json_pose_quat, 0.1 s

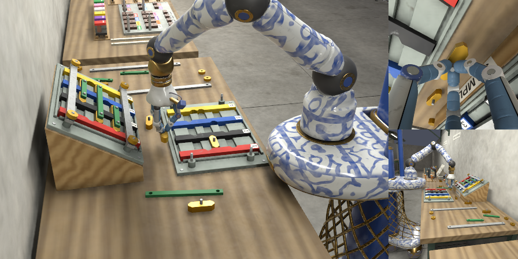R 495 -174 78, 0 -2 -100, 100 1 0, 3, tips 0 -11 145, 8 5 144, -6 4 144. Base. Camera 621 1040 784, -15 -85 -51, -98 18 0
{"arm": {"position": [0.495, -0.174, 0.078], "rotation": [0.006, 0.702, 0.712, -0.006], "gripper": 0.003, "thumb": [0.000, -0.011, 0.145], "index": [0.008, 0.005, 0.144], "middle": [-0.006, 0.004, 0.144]}, "base": [0.000, 0.000, 0.000]}

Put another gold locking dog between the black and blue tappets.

{"arm": {"position": [0.452, -0.196, 0.089], "rotation": [0.018, 0.699, 0.715, -0.024], "gripper": 0.000, "thumb": [0.000, -0.001, 0.140], "index": [-0.004, -0.002, 0.137], "middle": [0.005, -0.003, 0.137]}}
